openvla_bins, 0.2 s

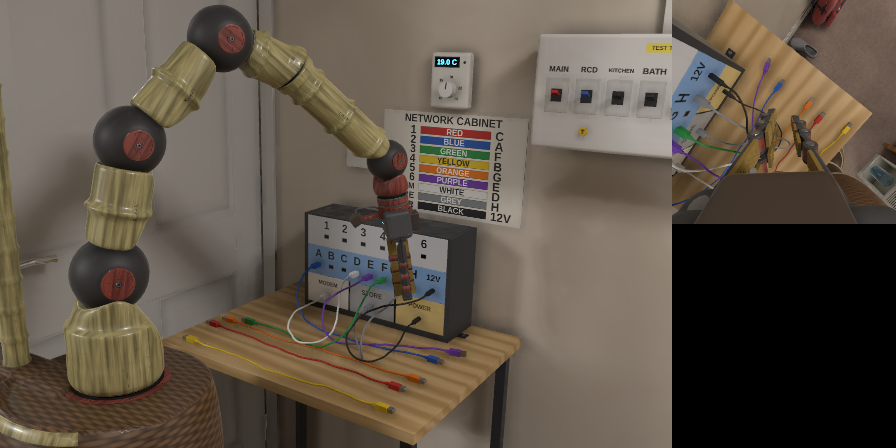R 146 135 1454, 16 95 27, 6 26 -96, 23. Camera 678, 1 -97 -25

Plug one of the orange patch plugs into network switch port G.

136 139 110 127 155 136 44
